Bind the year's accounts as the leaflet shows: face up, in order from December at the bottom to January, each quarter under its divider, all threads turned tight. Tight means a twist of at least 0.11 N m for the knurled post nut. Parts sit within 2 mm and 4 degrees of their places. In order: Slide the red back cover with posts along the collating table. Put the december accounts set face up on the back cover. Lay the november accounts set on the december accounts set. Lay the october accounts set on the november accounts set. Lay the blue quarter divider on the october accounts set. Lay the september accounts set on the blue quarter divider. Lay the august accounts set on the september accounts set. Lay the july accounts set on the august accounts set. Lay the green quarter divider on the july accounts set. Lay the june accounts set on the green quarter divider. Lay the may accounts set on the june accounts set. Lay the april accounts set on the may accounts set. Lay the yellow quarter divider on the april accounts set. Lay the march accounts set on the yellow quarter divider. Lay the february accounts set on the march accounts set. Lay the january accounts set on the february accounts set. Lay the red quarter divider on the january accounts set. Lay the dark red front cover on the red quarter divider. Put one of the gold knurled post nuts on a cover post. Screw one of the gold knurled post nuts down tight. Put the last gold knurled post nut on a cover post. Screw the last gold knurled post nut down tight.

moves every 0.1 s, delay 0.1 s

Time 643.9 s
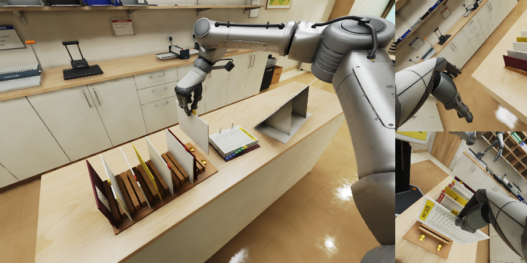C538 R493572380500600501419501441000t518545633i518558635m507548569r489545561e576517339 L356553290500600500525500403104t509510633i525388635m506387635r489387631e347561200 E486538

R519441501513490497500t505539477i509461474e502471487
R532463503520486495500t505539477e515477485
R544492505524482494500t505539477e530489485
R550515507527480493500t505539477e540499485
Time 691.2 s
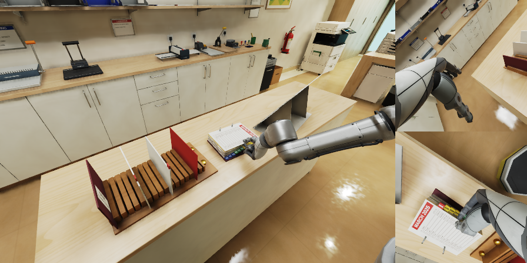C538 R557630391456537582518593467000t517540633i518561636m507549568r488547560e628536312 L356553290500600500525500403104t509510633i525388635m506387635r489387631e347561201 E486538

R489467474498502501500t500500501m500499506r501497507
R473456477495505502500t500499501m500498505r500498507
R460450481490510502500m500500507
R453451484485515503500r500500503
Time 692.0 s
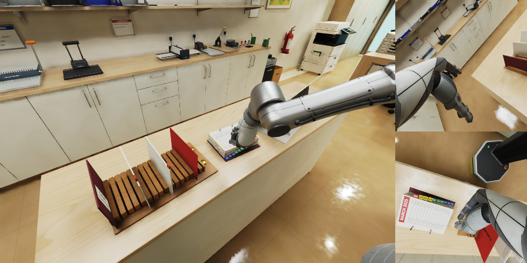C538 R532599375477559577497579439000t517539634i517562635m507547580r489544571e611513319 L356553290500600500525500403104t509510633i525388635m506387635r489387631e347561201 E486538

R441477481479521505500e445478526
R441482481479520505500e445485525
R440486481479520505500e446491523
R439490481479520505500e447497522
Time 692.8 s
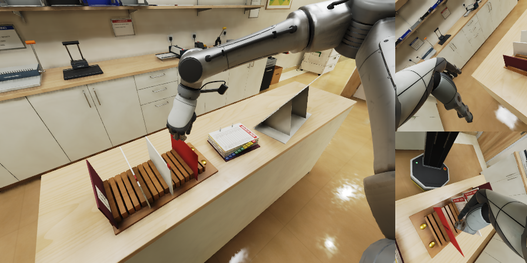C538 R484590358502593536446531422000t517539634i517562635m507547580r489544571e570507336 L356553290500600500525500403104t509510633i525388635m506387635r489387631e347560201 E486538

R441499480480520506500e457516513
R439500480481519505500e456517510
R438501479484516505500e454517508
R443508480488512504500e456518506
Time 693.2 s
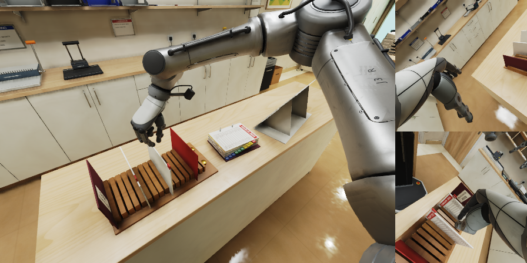C538 R456590348503600506423506436000t517539634i517562635m507547580r489544571e552512340 L357553290500600500525500403104t509510633i525388635m506387635r489387631e347561200 E486538

R455518483493507503500e462519504
R471522489
R487519494
R496512498500501502500
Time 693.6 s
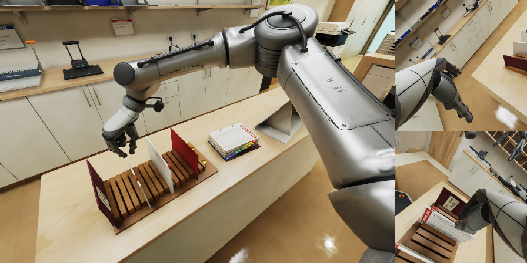C538 R442598343501600500420501441000t517539634i517562635m507547580r489544571e541518341 L357553290500600500525500403104t509510633i525388635m506387635r489387631e348560201 E486538

R500506499
hold
hold
hold
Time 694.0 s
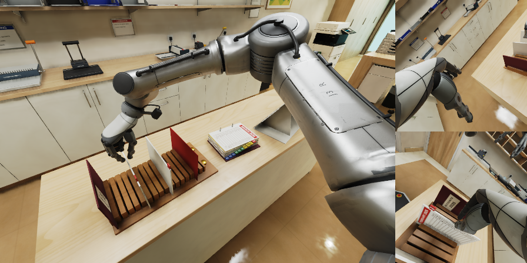C538 R442600343500600500419500441000t517539634i517562635m507547580r489544571e540520342 L357553290500600500525500403104t509510633i525388635m506387635r489387631e347560201 E486538

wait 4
R502499499
hold
hold
R502499499
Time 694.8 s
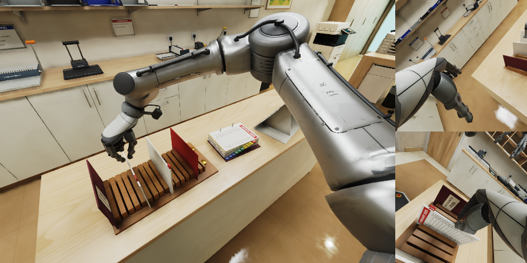C538 R442600343500600500419500441000t517539634i517562635m507547580r489544571e541519342 L357553290500600500525500403104t509510633i525388635m506387635r489387631e347560201 E486538

hold
R502500499
R502502499
R502504499
R501507499
R502509499
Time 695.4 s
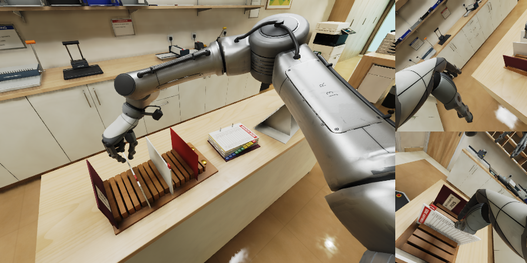C538 R442601343500600500419500441000t517539634i517562635m507547580r489544571e541521342 L357553290500600500525500403104t509510633i525388635m506387635r489387631e347560201 E486538

R502511500
R502511500e495506501
R503511500
R504509501
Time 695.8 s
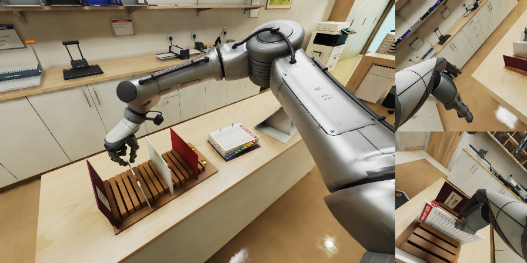C538 R442606343500600500419500441000t517539634i517562635m507547580r489544571e540523342 L357553290500600500525500403104t509510633i525388635m506387635r489387631e347560200 E486538

R504507501
R504504501
R503502500
hold
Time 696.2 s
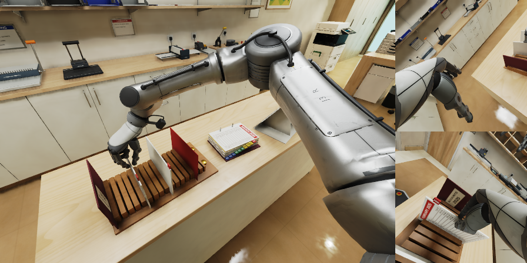C538 R443609344500600500419500441000t517539634i517562635m507547580r489544571e540524343 L357553290500600500525500403104t509510633i525388635m506387635r489387631e347560201 E486538

hold
hold
hold
Rt500503500i500497500
Rt501505500i501495500
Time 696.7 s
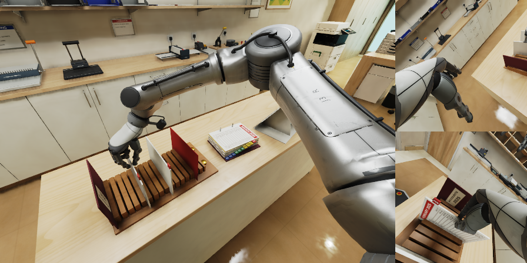C538 R443609344500600500419500441000t517540634i517561636m507547580r489544571e540524343 L357553290500600500525500403104t509510633i525388635m506387635r489387631e347560201 E486538

Rt501505500i501495500
Rt500501500i500497500
Rt502516494i503483493m500500499r500500499
Rt504532484i506469483m500500496r500500497
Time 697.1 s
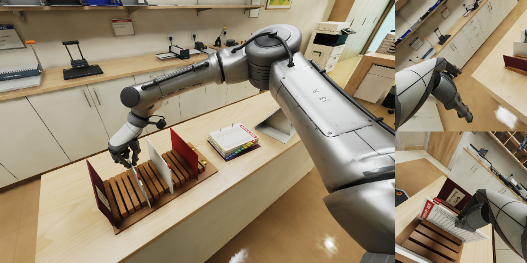C538 R443609344500600500419500441000t517542635i518558636m507547580r489544571e540524343 L357553290500600500525500403104t509510633i525388635m506387635r489387631e347560201 E486538

Rt506542475i509460473
Rt505541476i508461474m500500497r500500497
R502495499t506541476i509460474m500500497r500500497
R502488499t506540476m500500497r500500497
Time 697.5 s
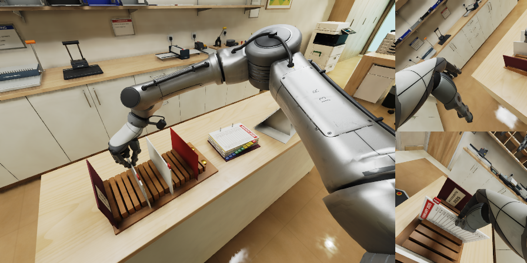C538 R444609344500600500419500441000t518545634i518558635m507547575r489544567e541524343 L357553290500600500525500403104t509510633i525388635m506387635r489387631e347560201 E486538

R501475499t505540476m500500497r500501497
R501461499t505540476m500500497r500501497e501480494
R501447499t505540476i509459473m500500497r500501497e503474492
R501435499t505540476m500500497r500501497e506477492
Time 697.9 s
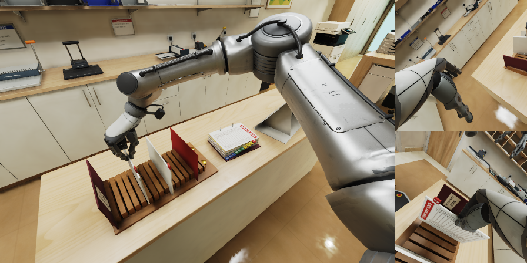C538 R443594344500600500419500441000t518545634i518558635m507547571r489545562e543517341 L357553290500600500525500403104t509510633i525388635m506387635r489387631e347561200 E486538

R501429499t505540477m500501497e507482493
R502427499t505539477r500501499e503479491
R508429502502498499500t505539477r500501499e502475489
R518434506506495498500t505539477e506474487
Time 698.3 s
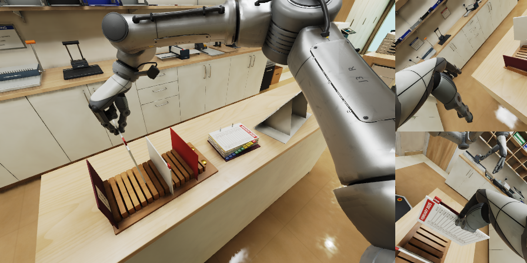C538 R445562344500600503420502440000t518545634i518558635m507548568r489546560e546506337 L357553290500600500525500403104t509510633i525388635m506387635r489387631e347560200 E486538

R533451512511492497500t505539477e516478489
R549476519515489496500t505539477e529486493
R560498524519487495500t505539477e538493496
R563510526521485495500t505539477e542497496
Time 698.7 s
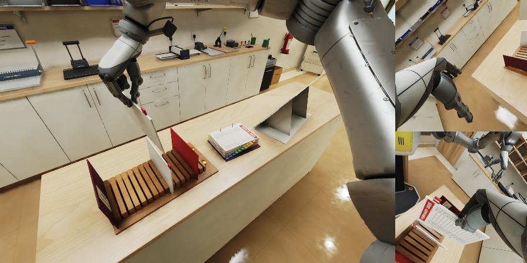C538 R462553352503597522429517431000t518545634i518558635m507548568r489546560e559499333 L357553290500600500525500403104t509510633i525388635m506387635r489387631e347560201 E486538

R561514525522484494500t505539477e542498494
R561515523522484494500t505539477e544500492
R560515523522484494500t505539477e546503490
R562516524523483494500t505539477e549507489
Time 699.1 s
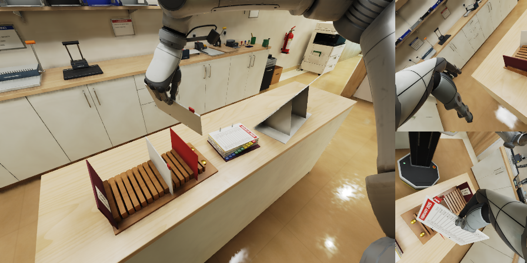C538 R487559364501586551448544427000t518545634i518558635m507548568r489546560e579499330 L356553290500600500525500403104t509510633i525388635m506387635r489387631e347561201 E486538

R562516524523484494500t505539477e550510487
R563517524522484494500t505539477e551514484
R563518524522484494500t505539477e551518481
R562518524523484494500t505539477e553521478
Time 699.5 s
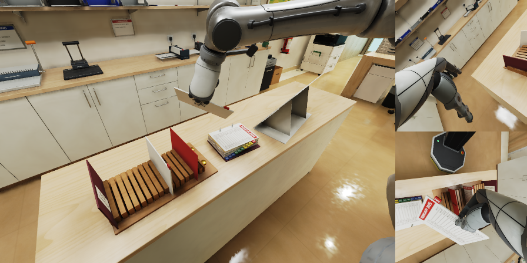C538 R511565376491566575469570436000t518545634i518558635m507548568r489546560e600505322 L356553290500600500525500403104t509510633i525388635m506387635r489387631e347561201 E486538

R561521524523484495500t505539477e552525475
R560526523523484495500t505539477
R559533522523484494500t505539477
R555540519523484494500t505539477
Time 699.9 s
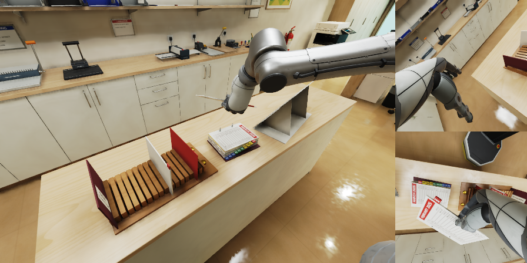C538 R535574387477540589487589456000t518545634i518558635m507548568r489546560e621516311 L356553290500600500525500403104t509510633i525388635m506387635r489387631e347561201 E486538

R550548516522484495500t505539477
R544555512522484495500t505539477
R536561507520486496500t505539477
R528568501516488497500t505539477
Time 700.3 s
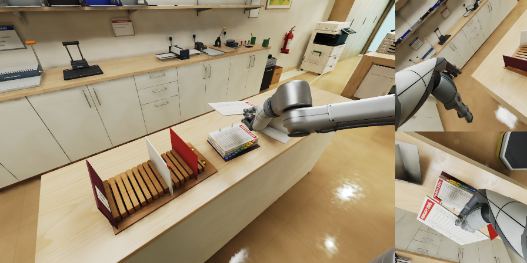C538 R553598394458513590501599486000t518545634i518558635m507548568r489546560e634531302 L356553290500600500525500403104t509510633i525388635m506387635r489387631e347561201 E486538

R519568497511491497500t505539477
R512562494506494498500t505539477
R506547494t505539477
R503531494t505539477
